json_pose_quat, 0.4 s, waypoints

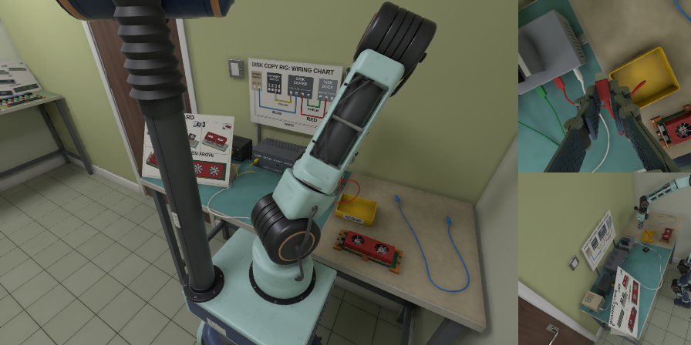R 545 4 1051, 15 -3 -99, -17 -99 0, 15. Base. Camera -300 -156 1527, 70 45 -56, 53 -85 -2
{"arm": {"position": [0.545, 0.004, 1.051], "rotation": [0.008, 0.994, -0.083, 0.075], "gripper": 0.015}, "base": [0.000, 0.000, 0.000]}

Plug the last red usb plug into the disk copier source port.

{"arm": {"position": [0.535, 0.145, 1.051], "rotation": [0.001, 0.995, -0.045, 0.084], "gripper": 0.000}}
